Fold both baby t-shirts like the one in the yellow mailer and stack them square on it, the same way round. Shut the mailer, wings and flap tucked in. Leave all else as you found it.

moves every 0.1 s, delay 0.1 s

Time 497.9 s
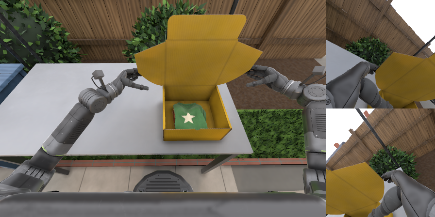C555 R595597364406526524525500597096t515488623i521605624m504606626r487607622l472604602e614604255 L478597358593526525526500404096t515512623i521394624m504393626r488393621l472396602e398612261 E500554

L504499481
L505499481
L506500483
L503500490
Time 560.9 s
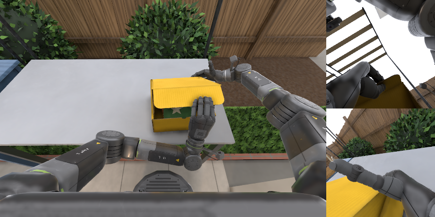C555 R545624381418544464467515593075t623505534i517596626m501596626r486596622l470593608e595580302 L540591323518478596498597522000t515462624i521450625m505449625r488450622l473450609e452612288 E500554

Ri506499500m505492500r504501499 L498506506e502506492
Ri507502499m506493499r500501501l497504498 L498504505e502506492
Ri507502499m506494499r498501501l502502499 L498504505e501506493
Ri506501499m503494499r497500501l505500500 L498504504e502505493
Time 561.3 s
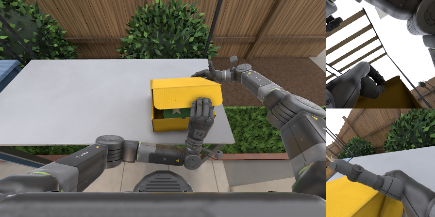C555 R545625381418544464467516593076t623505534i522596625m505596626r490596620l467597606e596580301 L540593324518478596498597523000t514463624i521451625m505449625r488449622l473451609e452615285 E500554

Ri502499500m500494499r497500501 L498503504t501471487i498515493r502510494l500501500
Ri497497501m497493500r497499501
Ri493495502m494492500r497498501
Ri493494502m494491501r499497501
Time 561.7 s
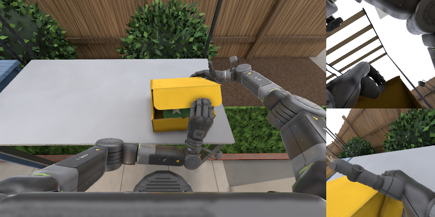C555 R545625380418544464467516593077t623505534i526598625m506597625r487598622l472597606e596580301 L540594324518477596498597523000t514463624i522451625m505449625r488449622l473451609e452616283 E500554

Ri493493502m495490501r501496501
Ri494492501r504496500 Lt503490496i500501500m500501500r500501500l499500500
Ri497493500m501491501r505497500 Lt511519501i499500500m500501500r500501500
Ri501500500m504491501r506498499 Lt510530502i500501500r500501500
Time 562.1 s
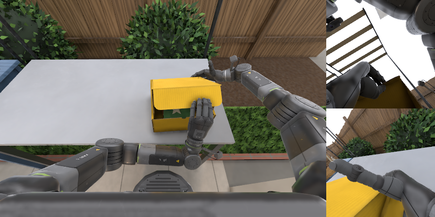C555 R545624381418544464467515593075t623505534i517596626m500595625r486595622l472597606e596580302 L540594324518477596498597523000t515463624i522451625m505449625r488449622l473451609e452616283 E500554

Ri506504499m506493501r505501498 Lt509535501m500501499
Ri507506498m506495500r502503498 Lt508533498
Ri507505498m505497499r497505499 Lt509526495
Ri501500500m502497498r495503500 Lt509521494
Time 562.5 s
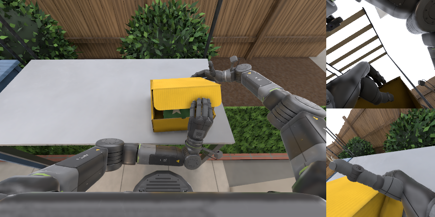C555 R545625380418544464467516593075t623505534i520597626m505595626r492595621l472597606e596580301 L540594324518478596498597523028t525493626i522451625m505449625r488449622l472451609e452616283 E500554

Ri498497501m498498498r496500501 Lt509517493
Rm494498499 Lt506513494m500500501
Rm494497500 Lt507508495
Ri499498500m494496501 Lt509504496
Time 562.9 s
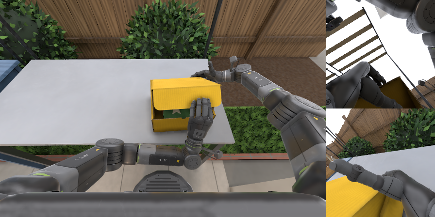C555 R545625380418544463467516593077t623505534i522598625m507597624r487598621l472597606e596580301 L540594324517478596498597523055t536520619i522450625m505449625r488449622l472451609e452616283 E500554

Ri498496501m495495503 Lt510501497
Ri498495501m498494503 Lt509500497m500501499
Ri498495501m502494503 Lt510500497
Ri500495501m506493502 Lt510499497e500504494
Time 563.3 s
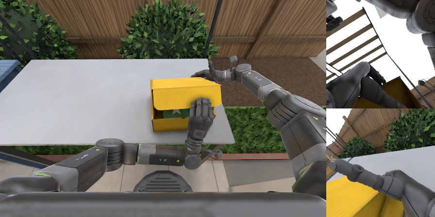C555 R545625380418544463467516593076t623505534i521597625m500597626r487597621l472597606e596580301 L540594324517478596498597523061t547525614i522450626m504448626r488449622l472451609e452616283 E500554

Rm506493500r501500500 Lt508499498e500508487
Ri502496501m506496499 Lt511500495e500510485
Ri502497500m506501498 L498500502499499500500t511500495
Ri502499499m504503497 L499501502497498499500t512500493
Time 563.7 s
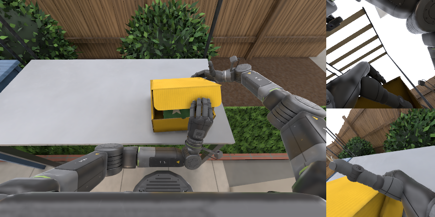C555 R545625380418544464467516593075t623505534i521595626m505595627r487597621l472597606e596580301 L540594324517478596498597523059t558523611i522450625m504448625r488449622l472451609e452619279 E500554

Ri501501499m500504497 L499501502496498499500t512500493
Ri499500499m494502497 L499502502496498499500t512501492
Ri498499500m494499500 L499502503496498499500t511499493
Ri497497501m496497501r499498501l499499501 L499502503496498499500t511501490e504499500
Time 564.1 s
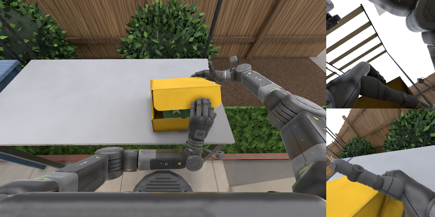C555 R545625380418544463467516593078t623505534i522597625m507599623r488597621l472597606e596580301 L540595324515482597499598519054t576519604i522450626m504448625r488449622l472451609e453620277 E500554

Ri497494502m500497502r499497501l499498502 L499502503496498499500t512501489r500501499
Rm501497502r499496501l499497502 L499502504496497499500t510500490
Ri500494502m502495503r500496501l499499501 L499503504495497499500t508499493
Ri501494502m502494503r501496501l499500501 L499503503495497499500t507499492
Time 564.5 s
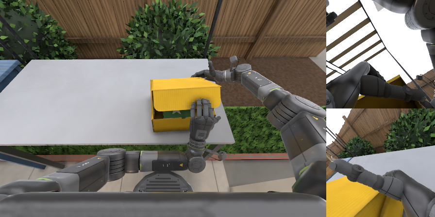C555 R545625380418544463467516593076t623505534i519596625m504597625r487596622l471596607e596580301 L540596325512486598499599514052t590517593i522451625m504448625r488448622l472451609e454620276 E500554

Ri503494502m501494502r502497500l498501500 L498503503494498500500
Ri503496500m500494500r503498499l498501500 L498503504494498500500m500502499
Ri503503499m499497499r503500498l501501500 L498502504494498499500t501499499i500499500m500503499
Ri502506498m498500498r501501498l503501500 L499503504494497499500i499500500m500502500
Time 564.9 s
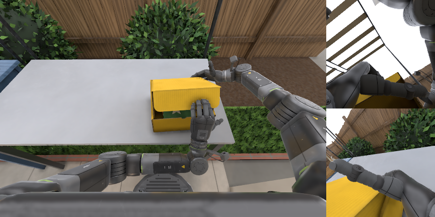C555 R545625380418544464467516593075t623505534i522595627m505595627r488595622l469596607e596580301 L540597325509494599499600507051t597516585i522451625m504447625r488449621l472451609e456621273 E500554

Ri500506498m497503497r499503499 L499503505494497499500i500499500
Ri498502499m497503497r497504500l502501500 L498503505494498499500
Ri498497500m498500498r495502502l499501500 L498504505494498499500t500501500i500501500
Rm500497500r497500502 L498505504494498500500
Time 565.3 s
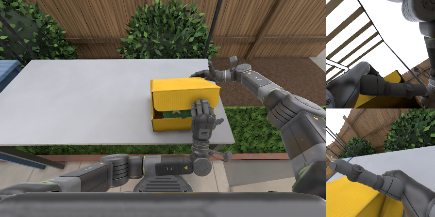C555 R545625380418544463467516593079t623505534i523600624m502599624r488598620l471596606e596580302 L540598326505501600500600499049t598514586i522453625m504447626r488449621l472451609e457622271 E500554

Ri499494501m503493502r499497502l499499501 L499505504494498500500
Ri498491502m504493503r502496501l499497502 L499505504494498499500t500501499
Ri498491502m505494503r504494500l499497502 L499505504494498499500e504499500
Ri498491502m504493503r505495499l499497502 L499506503495498500500e503498504
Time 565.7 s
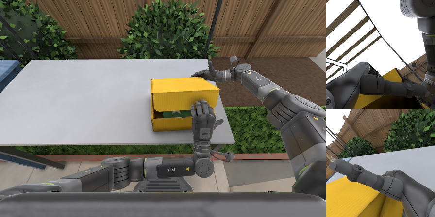C555 R545625380418544463467516593077t623505534i521597625m504598625r486598622l470596606e596580301 L540601326502508600501600491051t598515585i522451625m504447626r488449621l472451609e459623269 E500554

Ri499491501m502493502r504497499 L499506503495499500500e502497505
Rm499493501r502499498l499501500 L498507503495499500500e502498504
Ri500495500m496496499r499501499l498503499 L499507502496499499500e503497504
Ri500498500m494501498r497502500l498506498 L499508502496498499500e504497505
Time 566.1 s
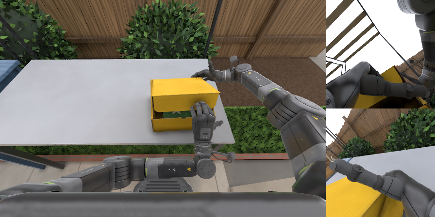C555 R545625380418544464467516593073t623505534i520593626m507594627r491594621l469593608e596580301 L540604327501515599501599485050t598516585i522451625m504449625r488450621l472451609e460622270 E500554

Ri501501499m494505497r497502501l502503499 L499508502496498500500e504497504
Ri502502499m494505496l504501500 L499509501496498500500e503498503
Ri502503499m498505497 L498506502497499500500
Rm502500500l502500500 L498502502
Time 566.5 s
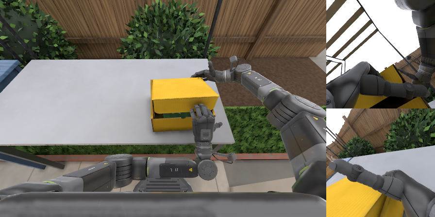C555 R545625380418544463467516593077t623505534i521596625m500598624r487596621l470597606e596580301 L540607326498520598502598480050t598516585i522451625m504450625r488450621l472451609e461621271 E500554

Ri500500501m504498502r501500501l499500500
Ri499498501m504496502l498501500
Rr501499501
Ri498495501m502496501r500497500
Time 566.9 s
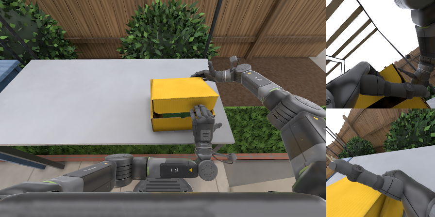C555 R545625380418544463467516593078t623505534i522598625m503598625r488598622l470597606e596580301 L540608326498521598501598479050t598516585i522451625m504450625r488450621l472451609e461621271 E500554

Ri497494502m502494502r500496500l500499501
Ri497493502m502493502r499496499l499499501
Ri498493501m501492501r499497499
Ri500498500l501501500 L498502501
Ri501503499m499494499r499500500l503502499 L499505501
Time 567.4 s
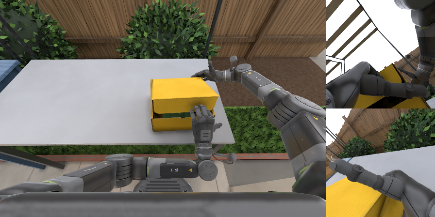C555 R545625380418544464467516593075t623505534i520595626m505596626r488595621l470596607e596580301 L540608326498521598501598479050t598516585i522451625m504450625r488450621l472451609e461621271 E500554

Ri503506498m498497498r499503500 L499507500e501498503
Ri504505498m497499498r500504501 L499507500e501497505
Ri502501499m498499498r501503501 L499507500
Ri499497501m499499499r501501501 L499507500
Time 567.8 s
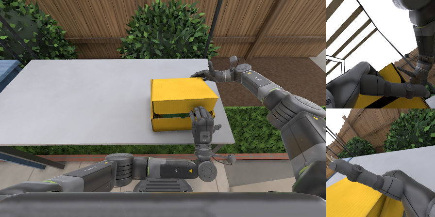C555 R545625380418544463467516593077t623505534i522599625m503596625r486597621l472597606e596580301 L540611326498521598501598479050t598516585i522451625m504450625r488450621l472451609e461621272 E500554

Rm500499500r501499500 L499509500e501499502
Rm502498502 L499509500e502498504
Ri499498500m503496503 L499508500e502497505
Ri499497500m503494503r500499500 L499508500e502497505
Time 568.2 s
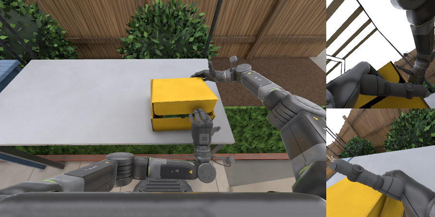C555 R545625380418544463467516593077t623505534i521597625m503597624r488597622l472597606e596580301 L540614325498520598501598480050t598516585i522451625m504450625r488450621l472451609e462620272 E500554

Ri499496500m502494503 L499508501e502497505
Ri499496500m501494501 L498507501e502497505
Rm499495500 L498506501e502496505
Ri500498501m498498498 L498505500e503496504
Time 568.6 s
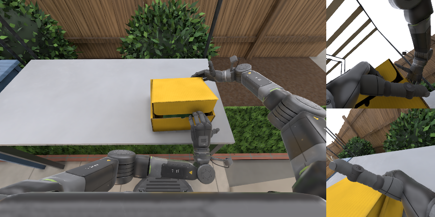C555 R545625380418544464467516593075t623505534i520595625m506595627r488597622l472597606e596580301 L540618325498521598501598479050t598516585i522451625m504450625r488450621l472451609e462619274 E500554

Ri501500501m496502497 Le502498503
Ri502499501m496505497 L499500501
Ri503501501m497504497
Ri502500500m500501499
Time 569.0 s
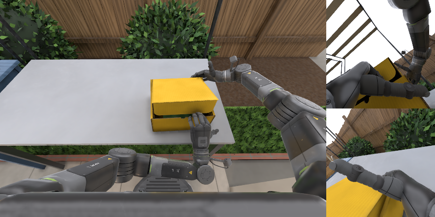C555 R545625380418544463467516593076t623505534i521596626m502597624r488596622l472597606e596580301 L540619324498521598501598479050t598516585i522451625m504450625r488450621l472451609e463619275 E500554

Rm502498501
Ri499501499
Rt499497507i498500499m502498502r500499499
Rt496494516i497498499m502498501r499499499
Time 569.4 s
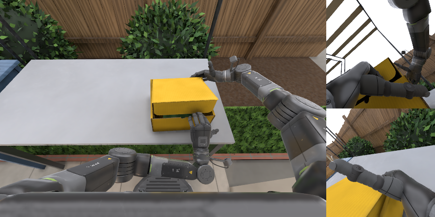C555 R545625380418544463467516593077t623505534i523597626m502598624r488597622l472597606e596580301 L540619325498521598501598479050t598516585i522451625m504450625r488450621l472451609e463619275 E500554

Rt496494515i498498500m502496501
Rt496493512i500498501m502495501
Rt496494511i501497502m501494501r500499501
Rt494494514i501496502r501500501
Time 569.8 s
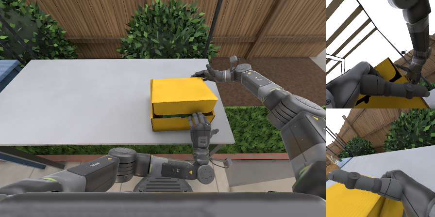C555 R545625380418544463467516593082t619499551i520597625m505597625r487596621l472597606e596580301 L540619325498521598501598479050t598516585i522451625m504450625r488450621l472451609e463619275 E500554

Rt494493512i501496501m499494500
Rt493491510
Rt492492511i501499500m498495499
Rt492492510i500502499m498497498
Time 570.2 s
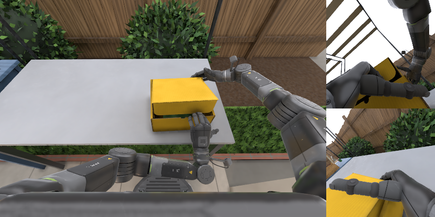C555 R545625380418544463467516593084t613496566i521595626m504595626r488596622l472597606e596580301 L540619325498521598502598479050t598516585i522451625m504450625r488450621l472451609e463619275 E500554

Rt491494510i500504498m498499498
Rt491494510i499506498m500500499
Rt492494508i499501499m501501500
Rt494497506i499498500m503501501
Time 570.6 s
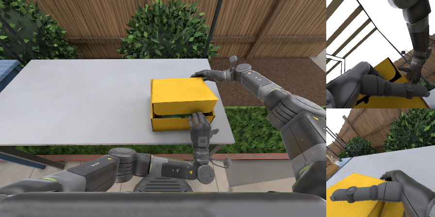C555 R545625380418544463467516593094t603487579i522597625m502595624r488596622l472597606e596580301 L540619325498521598502598479050t598516585i522452625m504450625r488450621l472451609e463619275 E500554

Rt491494507i500497501m504500502l501499501
Rt488493508i500498501m504498502l501498501
Rt486494511m502497503l501499501
Rt486495510m499496502l500501500
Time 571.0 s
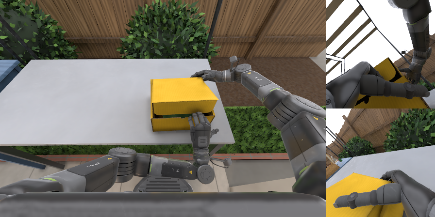C555 R545625380418544463467516593096t591483592i521597625m506597626r488596622l472596607e596580301 L540619325498521598502598479050t598516585i522452625m504450625r488450621l472451609e463618275 E500554

Rt483495510i500498501m496495501
Rt486493506m494496498
Rt485493505i500499500m494499498
Rt484496506i501499500m494502497
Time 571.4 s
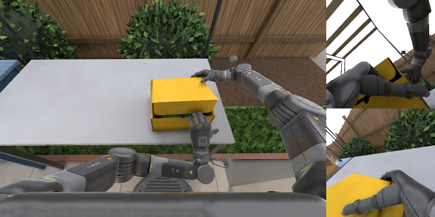C555 R545625380418544463467516593096t572478605i521596626m504596627r488596622l472597606e596580301 L540619325498521598502598479050t598516585i522452625m504450625r488450621l472451609e463619275 E500554

Rt484497505i501499499m498501497
Rt483498506m502500498
Rt478498506m504499501
Rt474498506
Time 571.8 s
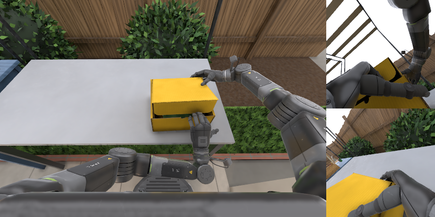C555 R545625380418544463467516593096t558476611i521596625m500597623r487596622l472597606e596579301 L540619325498521598501598479049t598516585i522452625m504450625r488450621l472451609e463619275 E500554

Rt474496502i499498501m502499502
Rt479499502i499495502m502498502 Li501498501
Rt489500501i499494502m503497501 Li501497501
Rt499500500m503496501 Li501496501
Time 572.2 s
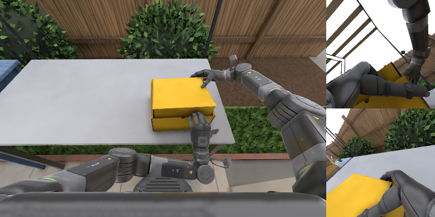C555 R545624380418544463467517593096t543474614i521596625m504597625r488596622l472597606e596579301 L540619325498521598502598479048t598516585i521453624m505451624r488450621l472451609e463619275 E500554

hold
hold
Rt488500503i500502498m496501498 Li501495502m500498501
Ri500504498m494501497 Li501494502
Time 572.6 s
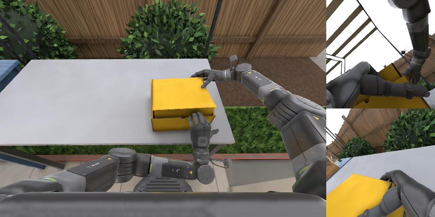C555 R545625380418544463467517593096t542474613i521594626m507595626r488596622l472597606e596579301 L540619325498521598502598479048t598516585i521454624m505451624r488450621l472451609e463619275 E500554

Rt487501504i500505498m494502497
Rt487501503i500503499m495501498 Lm500499501
Rt485502503i500499501m500500501
Rt483502502i500497501m503499502
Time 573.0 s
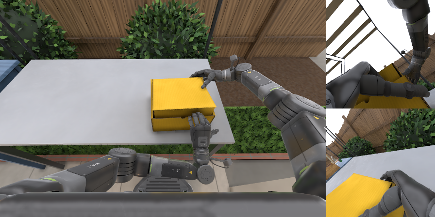C555 R545624380418544463467517593096t539475616i521599624m500597623r488597622l472597606e596579302 L540619325498521598501598479048t598516585i521454624m505451624r488450621l472451609e463619275 E500554

Rt485503502
Rt490504503i500498501m504498502
Rt495505503i500497501m504496501 Li501494502
Rt496506503i500496501m504494501r500498500
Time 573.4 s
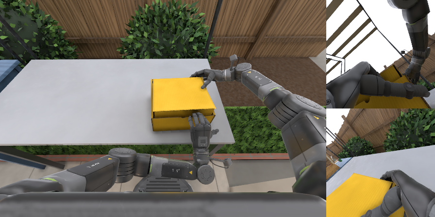C555 R545624380418544463467517593096t535476616i521597625m503598625r488597622l472597606e596579302 L540619325498521598501598479048t598516585i521454624m505452624r488450621l472451609e463619275 E500554

Rt494505503i500494501m502492500 Lm500499500
Rt494504503i499493502m500491500r499497500
L499499500
L498498496i501497501m500498501
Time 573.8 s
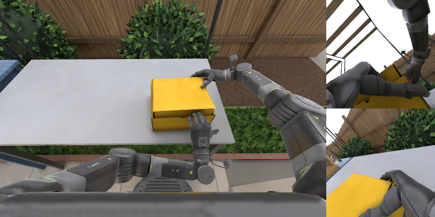C555 R545624380418544463467517593096t537479616i522596626m506596626r488596621l472597606e596579302 L540619325498521598502598479048t598516585i521454624m505451624r488450621l472451609e463619275 E500554

L498497493
L498496492
Rt484492498i500506498m497503499r501502500 L498495492
Rt484492498i500506498m495507499 L498494494
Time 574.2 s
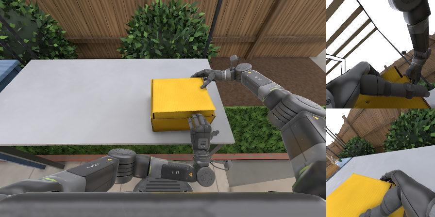C555 R545624380418544463467517593096t535480618i521593627m506593626r487595622l472597606e596579301 L540619322498521598502598479049t598516585i522453625m505450625r488450621l472451609e463619274 E500554

Rt485495499m493509498 L498492496499500500500e496504494
Rt488500500i500500499m498503499 L497487498498501500500e494506490
Rt488504501i500498500m502498500 L495483498498501499500e492507489
Rm504496501 L493479499498501499500e491505492
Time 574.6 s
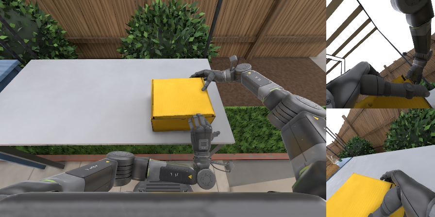C555 R545625380418544463467517593096t526474616i521599625m500600624r488596622l472597606e596579301 L539616321498522597501597478049t598516585i522453625m505449625r488450621l472451609e461621272 E500554

Rt490503502 L492478499498500500500
L491479500498500500500
Rt495502501 L490484502498501500500
Rm500499500 L490491504498501500500
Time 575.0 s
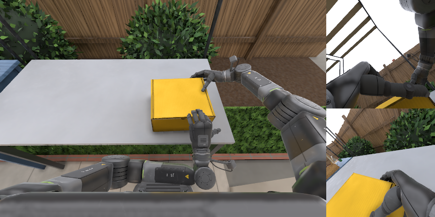C555 R545625380418544463467517593096t519476618i521596625m504597625r488597622l472597606e596580301 L536607321499526597502597474049t598516585i522453625m505449625r488450621l472451609e457622271 E500554

L489496508497500499500
L488500514497500499500
L488503519498500500500
L489504521497500500500
